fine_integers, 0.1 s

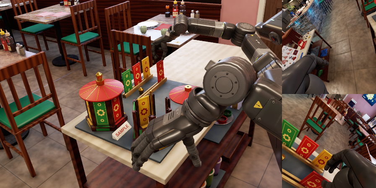R 546 -556 173, 8 -3 -100, 91 -41 8, 23, tips 15 28 124, 23 65 125, 7 66 125, -10 40 66, -22 39 60. L 410 379 345, 0 0 -100, -100 0 0, 96, tips 15 12 123, 21 -106 124, 4 -106 125, -13 -107 122, -28 -104 102. Base. Camera 360 788 748, 19 -84 -51, -98 -18 -8
54564,-55602,17342,25769,16735,718,2275,1460,2764,12448,2338,6495,12513,686,6582,12499,-1030,4011,6588,-2165,3887,5966,40969,37857,34516,-22210,22189,-28,9600,1501,1197,12309,2112,-10564,12424,397,-10618,12530,-1257,-10692,12154,-2816,-10437,10222,0,0,0

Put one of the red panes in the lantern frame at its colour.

54519,-55424,16039,25895,16658,613,1244,1460,3364,12448,2338,6095,12513,586,6082,12499,-1039,4040,6518,-2138,3886,5971,40973,37854,34516,-22220,22200,-36,9600,1501,1197,12309,2112,-10564,12424,397,-10617,12530,-1257,-10692,12154,-2816,-10436,10223,-11,-5,0
